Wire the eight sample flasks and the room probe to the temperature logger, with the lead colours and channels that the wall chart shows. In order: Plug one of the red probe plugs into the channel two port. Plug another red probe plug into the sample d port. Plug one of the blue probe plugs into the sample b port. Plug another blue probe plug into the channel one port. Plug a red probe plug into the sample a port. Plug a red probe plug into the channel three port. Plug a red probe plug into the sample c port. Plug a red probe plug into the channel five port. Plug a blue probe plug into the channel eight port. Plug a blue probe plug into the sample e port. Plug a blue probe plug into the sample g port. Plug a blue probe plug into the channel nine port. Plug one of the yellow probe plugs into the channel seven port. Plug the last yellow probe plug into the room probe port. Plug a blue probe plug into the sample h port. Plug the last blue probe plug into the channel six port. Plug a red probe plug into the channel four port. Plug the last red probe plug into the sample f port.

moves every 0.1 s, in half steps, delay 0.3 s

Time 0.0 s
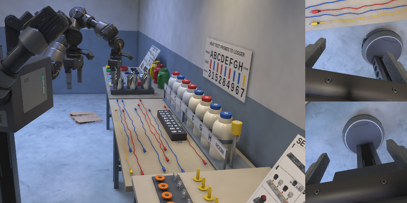C518 R420592582500600500486500401110e415521520 L454610687500600500486500401110e397523711

hold
R500498500 L500496500
R500490500e500490500 L500490500e500490500
R499480498e500480500 L500480500e500480500
R499470498e502470499 L500470500e501470502
R499462498e500462500 L499462498e500462500
R500452500e498454501 L499452498e497456499
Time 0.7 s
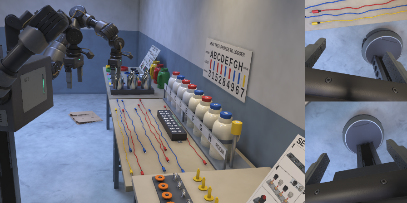C518 R420589582500600500486500401110e415519520 L454608687500600500486500401110e397520710

R500446500e494450500 L498444501e496452495
R498450501e496454502 L500450500e497454497
R500458500e500458500 L500458500e500458500
R500460500e500458500 L500460500e503458501
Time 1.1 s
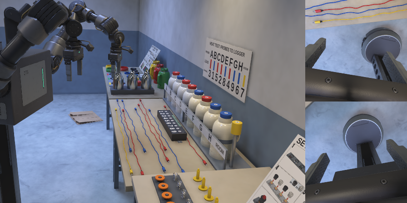C518 R420580582500600500486500401110e414509520 L454598687500600500486500401110e397511710

R502458499e500458500 L500458500e500458500
R500458500e500460500 L499460498e500458500
R497458499e500460500 L499458498e500460500
R497460499e500458500 L500458500e500458500
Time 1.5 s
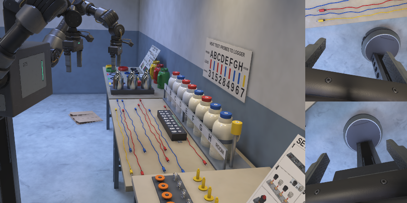C518 R420570582500600500486500401110e414500520 L454589687500600500486500401110e397502710

R500458500e500458500 L500458500e500458500
R502458499e500458500 L500460500e500458500
R500458500e500458500 L500458500e500458500
R500460500e502458499 L499458498e501458502
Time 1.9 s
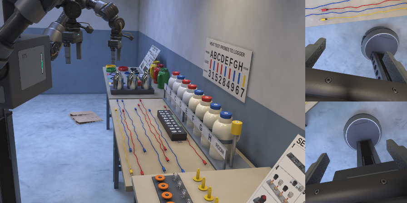C518 R420562582500600500486500401110e414492520 L454580687500600500486500401110e397493710

R500458500e503458501 L499456498e501458502
R499458498e500458500 L498458501e500458500
R500458500e500458500 L500460500e500458500
R500456500e500456500 L500456500e500456500
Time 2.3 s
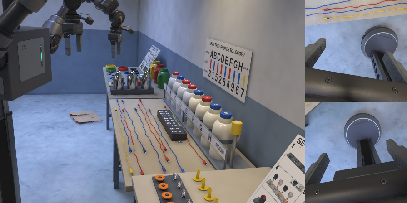C518 R420553582500600500486500401110e414483520 L454571687500600500486500401110e397484710

R500458500e500458500 L500458500e500458500
R499460498e500460500 L500458500e500458500
R499458498e500460500 L499458498e500458500
R500456500e500458500 L499456498e500458500
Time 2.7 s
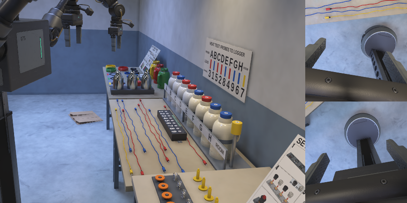C518 R420543582500600500486500401110e414473520 L454562687500600500486500401110e397475710

R500460500e503458501 L500460500e501460502
R498472501e506464500 L500470500e504464505
R500482500e506476500 L500482500e503474503
R500492500 L500492500e501488502
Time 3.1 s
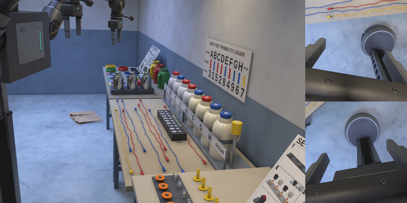C518 R420535582500600500486500401110e414465520 L454553687500600500486500401110e397466710

hold
hold
hold
hold
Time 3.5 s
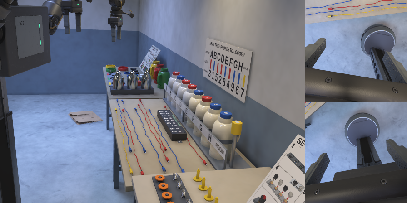C518 R420533582500600500486500401110e415462520 L454551687500600500486500401110e397463711

B500500504
B500500512
R500498500 B500500524
L497500503 B500500534
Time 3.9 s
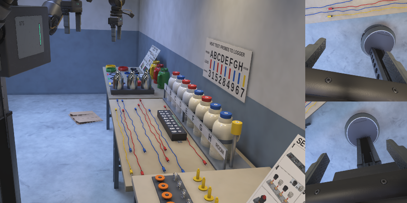C518 R420532583500600500486500401110e415461520 L454551687500600500486500401110e397463711

B500500544
B499500553
R499500503 B499500561
L498498501 B499500566
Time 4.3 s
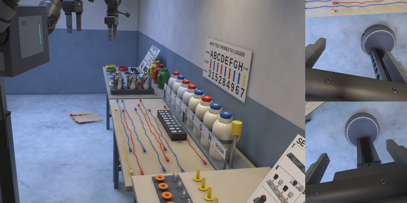C518 R420532590500600500495500400110e421461527 L444551698500600500495500400110e385463716

L498498501 B500500573
R498498501 B500500576
B499500580
B499500580
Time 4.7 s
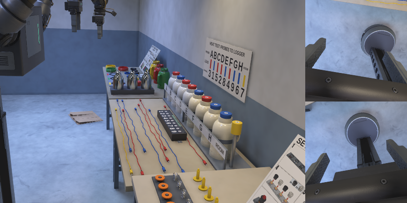C518 R418532606500600500515500401110e431461544 L420551716500600500515500401110e359463722

B499500580
B499500580
L499498498 B500500577
B500500571
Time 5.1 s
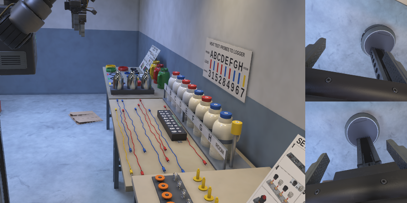C518 R410532624500600500538500407110e438461567 L387551731500600500538500408110e326463722

B499500566
B499500558
L501498497 B500500551
L503498497 B500500542
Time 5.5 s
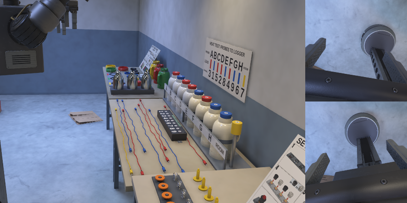C518 R401532638500600500557500418110e440461589 L354551738500600500557500418110e297463716

R504500498 B500500532
B500500522
L504500498 B500500511
R503500497 L504500500 B503500503
